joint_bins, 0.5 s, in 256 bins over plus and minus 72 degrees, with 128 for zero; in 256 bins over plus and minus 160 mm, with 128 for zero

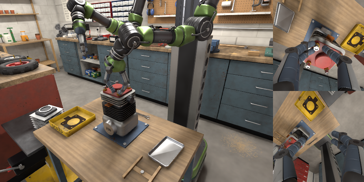R joints 23 15 107 41 -106 121, 535 -335 384, 0 0 -100, -59 -81 0, 70, tips 0 -45 145, 12 43 147, -12 43 146. L joints -24 22 74 28 -67 132, 589 -60 254, 2 0 -100, 38 -93 0, 18, tips 0 18 146, 12 -17 147, -12 -17 147. Torso joints 830. Base. Camera 1027 395 549, -70 -56 -44, -61 79 -4

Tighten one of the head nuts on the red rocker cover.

128 128 128 128 128 128 142 128 128 128 128 128 128 128 128 128 128 128 128 128 128 128 0 128 122 128 128 130 128 128 130 128 128 128 128 128
